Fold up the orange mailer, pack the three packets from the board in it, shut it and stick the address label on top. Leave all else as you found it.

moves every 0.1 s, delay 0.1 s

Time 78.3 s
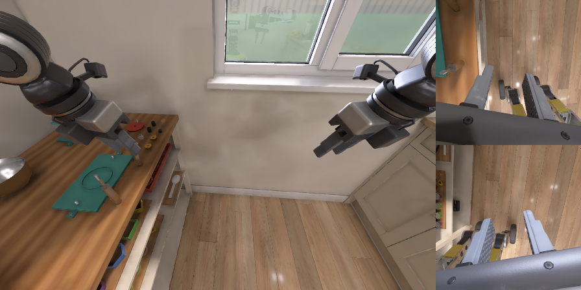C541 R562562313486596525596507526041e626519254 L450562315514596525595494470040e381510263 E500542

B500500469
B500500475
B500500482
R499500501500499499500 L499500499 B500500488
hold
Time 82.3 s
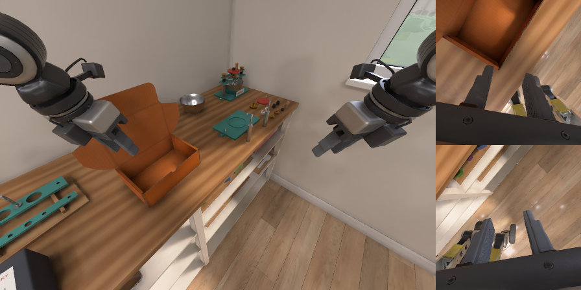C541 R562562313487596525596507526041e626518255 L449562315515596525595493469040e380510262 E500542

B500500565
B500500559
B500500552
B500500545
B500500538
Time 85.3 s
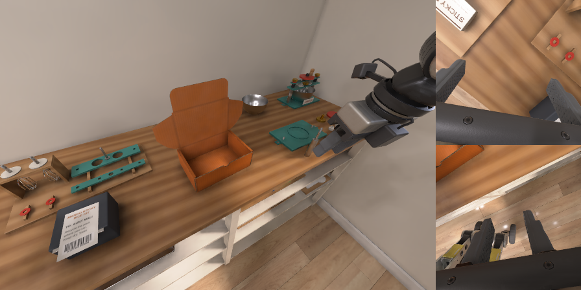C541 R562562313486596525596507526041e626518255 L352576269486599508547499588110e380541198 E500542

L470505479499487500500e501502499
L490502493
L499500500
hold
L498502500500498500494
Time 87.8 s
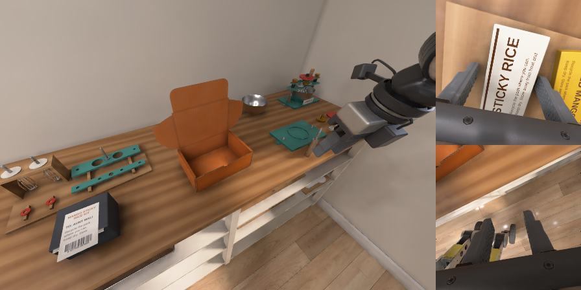C541 R562562313487596525596507526041e626519255 L317617250492600496451500587077e376545208 E500542

L500500500500500500478
hold
hold
hold
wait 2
L500484500
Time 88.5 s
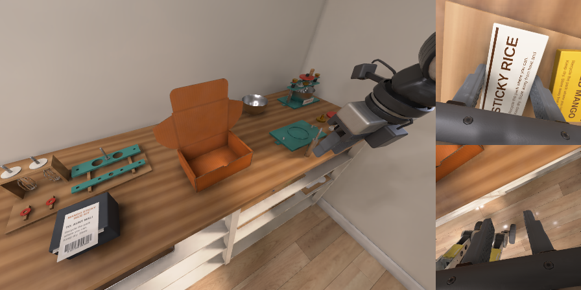C541 R562562313487596525596507526041e626519255 L317617250492600496451500587057e376545208 E500542

L502468501500501500500e502495492
L510461507500505501500e503495489
L520463515500510501500e504497489
L533472526500517502500
L544482533499523503500
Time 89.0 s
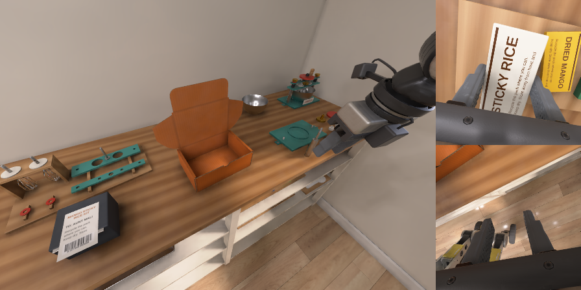C541 R562562313487596525596506526041e626518255 L322602254491600497458499591057e377543204 E500542

L549486537499525503500
L550487538500526503500
L550488538500526503500e497499506
L550490538500526502500e494499514
L551491539500526502500e492496518
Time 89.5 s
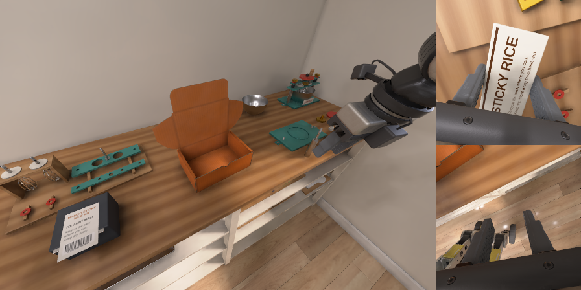C541 R562562313487596525596506526041e626519255 L347594273483599502503499600057e378542203 E500542

L551493538500526502500e491495522
L551495538501526502500
L551496538501527502500
L552498536501527502500
L553499535501526501500
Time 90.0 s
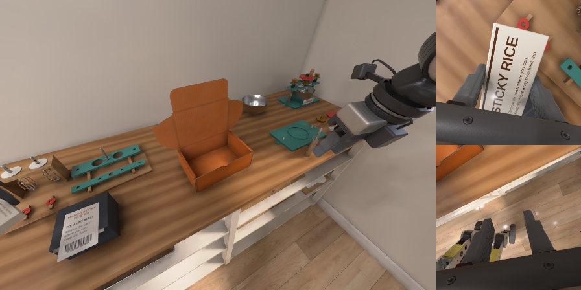C541 R562562313487596525596506526041e626519255 L375590293482598511551500586057e373538216 E500542

L554500533501526500500
L556500529500527500500
L558500525500527501500
L559499522500527500500
L560499519499527500500e510487550
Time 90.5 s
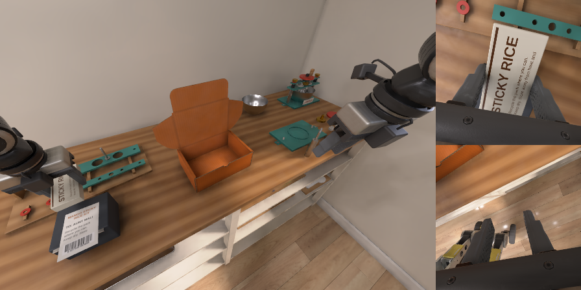C541 R562562313487596525596506526041e626519255 L405590310488597520586501551057e371531240 E500542

L561499516498527500500e515486553
L562500513498526500500e519487552
L562500511498526499500e524489550
L562500513498527499500e530489550
L561500516497527500500
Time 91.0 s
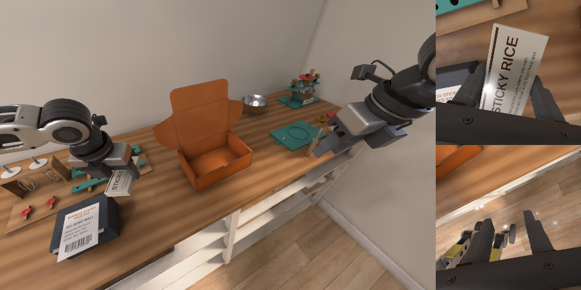C541 R562562313487596525596506526041e626519255 L439591318498598520600502502057e380525269 E500542

L559501521497527500500
L557502526498527500500
L555503531498527501500
L552504535498526501500e552502535
L550504538498526501500
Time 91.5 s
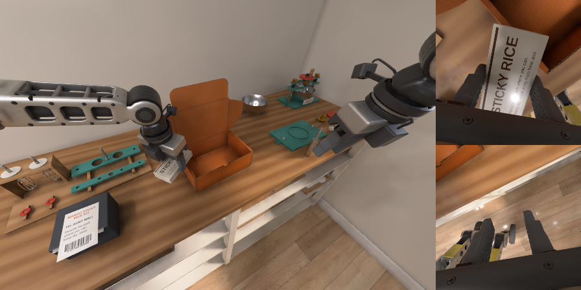C541 R562562313487596525596506526041e626518255 L471591330505599513588502453057e404523294 E500542

L548504540498526502500
L545504539498525502500
L542504538499523501500
L527502526499516501500
L510500510
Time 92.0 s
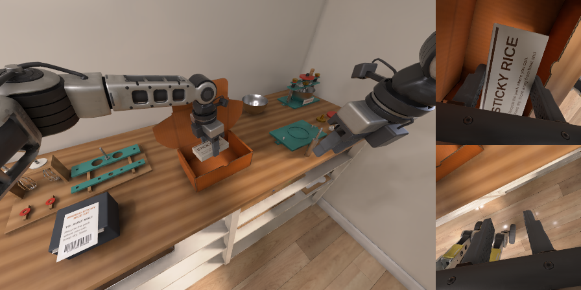C541 R562562313487596525596506526041e626518255 L497594350507600505556500417057e435528306 E500542

hold
hold
hold
L499500501
hold
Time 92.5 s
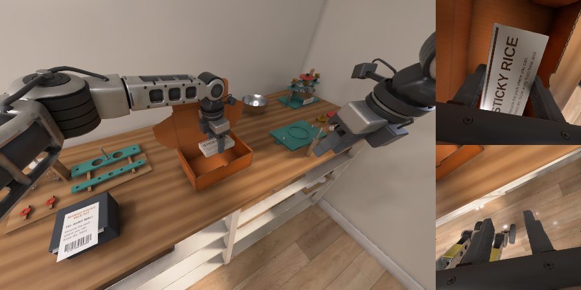C541 R562562313487596525596507526041e626518255 L500594353507600504552500414057e440529307 E500542

hold
L499500501
hold
hold
hold
L500514500
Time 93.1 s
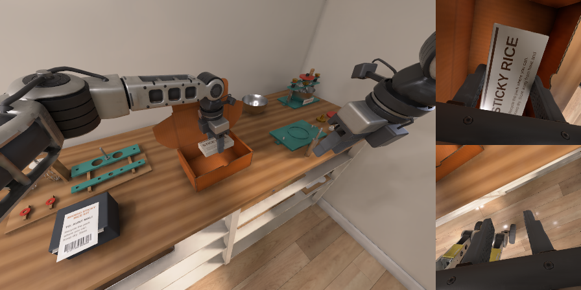C541 R562562313487596525596507526041e626518255 L500594353507600505552500414057e440529307 E500542

L501528500500500499500e502512500
L501534500
L501533501
L501534501
L501531501
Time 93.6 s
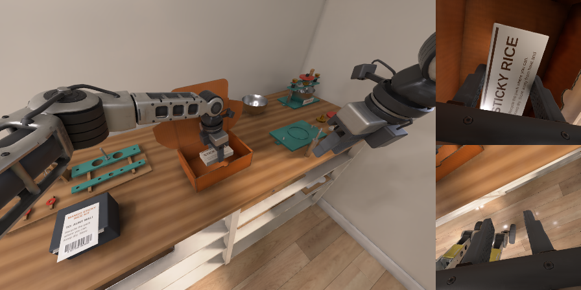C541 R562562313487596525596506526041e626519255 L500608353507600504552500414057e441537307 E500542

L500522500
L500512500
L500506500
L500503500501500500515
hold
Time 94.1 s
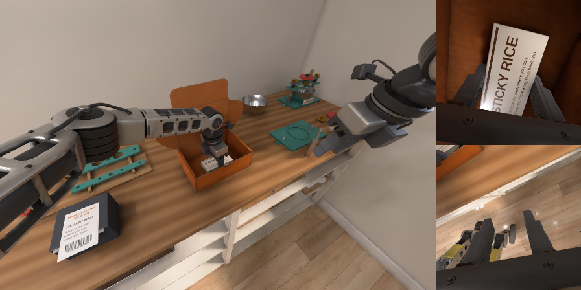C541 R562562313487596525596507526041e626519255 L500619354508600505552500414057e444543306 E500542

hold
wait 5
L501500500
hold
hold
hold
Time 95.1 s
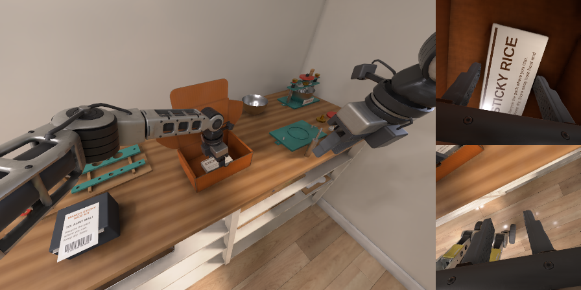C541 R562562313487596525596507526041e626519255 L500619354507600505552501414072e444543306 E500542

L500474499e494483502
L498448498e487469503
L490442493500495499500e476464501
L481453484500489499504
L468470474502481498500
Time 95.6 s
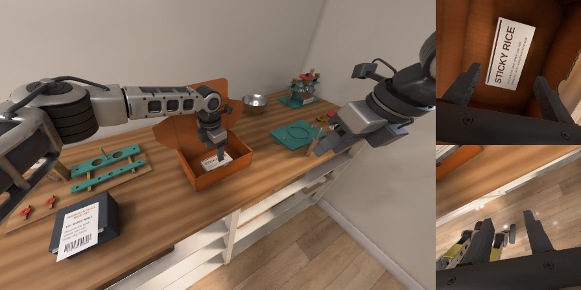C541 R562562313486596525596507527041e626519255 L497599351508600506556501417073e438533307 E500542

L457487465502475498500
L452494461502472498500
L451495461502472497504e444489472
L449497463502471498500
L446497466502471499500
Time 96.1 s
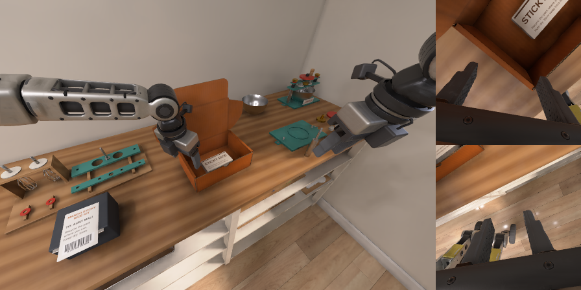C541 R562562313486596525596507527041e626519255 L474592332507599515588501452080e408523297 E500542

L444498471502471499500
L442499476502470499500
L439500482501470500500e463503454
L438500486501471500500e467504451
L439500489502472500500
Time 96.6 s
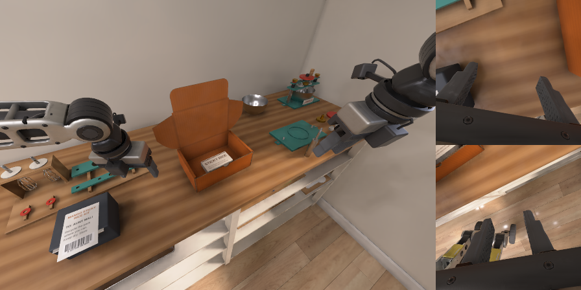C541 R562562313486596525596507527041e626519255 L442591319499598521600500506080e384524274 E500542

L438501489501472501500
L438501488501472501500
L438500487501472501500
L439500486501472501500
L440500484500471501500
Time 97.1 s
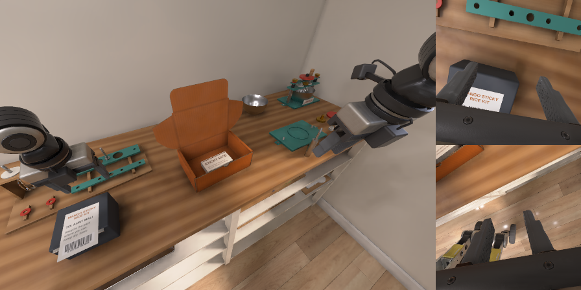C541 R562562313486596525596507526041e626519255 L408592313488597520583499556080e372530247 E500542

L441501481500471500500
L441501480500472500500
L441501478500472500500e502509470
L442501476500472501500e503511474
L443502475500472501500e503509478
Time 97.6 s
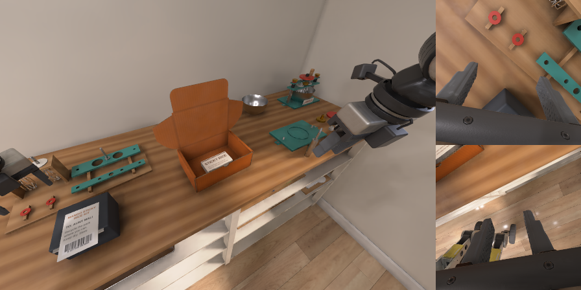C541 R562562313486596525596507526041e626519255 L376592302480597511542499591080e371534227 E500542

L444504475499472500500e503507483
L444507475499472500500e502504489
L444508475500472501500
L444510474500473501500
L444511474500473501500
